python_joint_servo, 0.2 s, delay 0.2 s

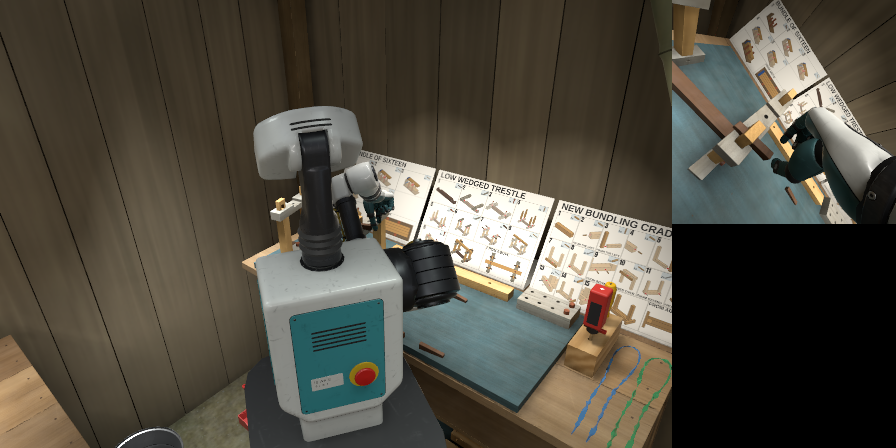R joints 47 -3 80 -27 -95 22, 611 -282 258, -2 -10 -99, 84 -54 4, 15, tips 15 26 124, 15 68 126, 7 43 74, -10 40 66, -21 39 59. Torso joints 422. Base. Camera -654 102 960, 87 -18 -47, -23 -97 -7
arm.servo_j([0.826, -0.056, 1.399, -0.476, -1.652, 0.387])
arm.gripper.move(0.015)
arm.move_thumb(0.015, 0.026, 0.124)
arm.move_index(0.015, 0.068, 0.126)
arm.move_middle(0.007, 0.043, 0.074)
arm.move_ring(-0.010, 0.040, 0.066)
arm.move_little(-0.021, 0.039, 0.059)
torso.move(0.422)
base.move(0.000, 0.000, 0.000)

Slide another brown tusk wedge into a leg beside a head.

arm.servo_j([0.834, -0.066, 1.382, -0.475, -1.636, 0.397])
arm.move_index(0.015, 0.069, 0.126)
arm.move_middle(0.006, 0.043, 0.074)
